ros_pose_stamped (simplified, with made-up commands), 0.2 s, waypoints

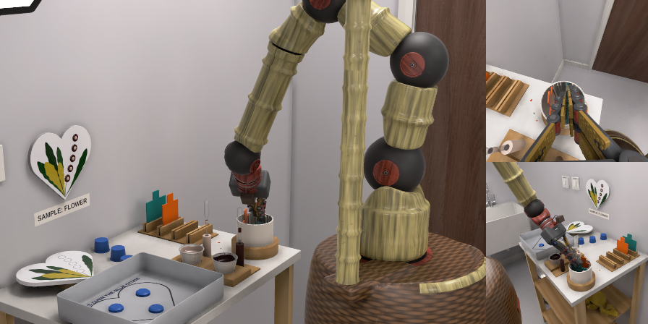R 471 5 115, 45 -54 -71, -77 -64 0, 2. Camera -980 1202 785, 75 -60 -28, -62 -79 0
pose: {position: {x: 0.4706, y: 0.0053, z: 0.1145}, orientation: {x: 0.839, y: -0.392, z: 0.342, w: 0.162}}
gripper: {position: 0.0020}

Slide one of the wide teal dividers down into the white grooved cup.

pose: {position: {x: 0.4710, y: 0.0050, z: 0.1126}, orientation: {x: 0.840, y: -0.392, z: 0.338, w: 0.161}}
gripper: {position: 0.0120}
